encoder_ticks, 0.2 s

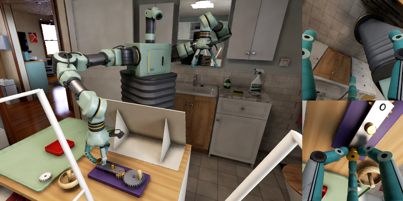R joints 92 78 -118 91 -111 74 -126, 392 -544 64, 0 0 -100, 48 -88 0, 21, tips 0 -19 146, 16 9 146, -16 9 146. L joints 119 36 -85 120 -99 119 -44, 359 134 405, 0 0 -100, 0 -100 0, 142, tips 0 82 147, 71 -41 147, -71 -41 147. Torso joints 475. Base. Camera 942 -725 526, -73 59 -34, 62 78 2
3090,2938,700,3088,782,2893,615,21,0,-19,146,16,9,146,-16,9,146,3403,2460,1081,3411,920,3407,1547,142,0,82,147,71,-41,147,-71,-41,147,475,0,0,2048

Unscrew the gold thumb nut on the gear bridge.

3118,2933,662,3087,792,2883,345,7,0,-6,140,1,0,138,-1,1,138,3401,2460,1081,3413,919,3406,1549,142,0,82,147,71,-41,147,-71,-41,147,476,0,0,2048
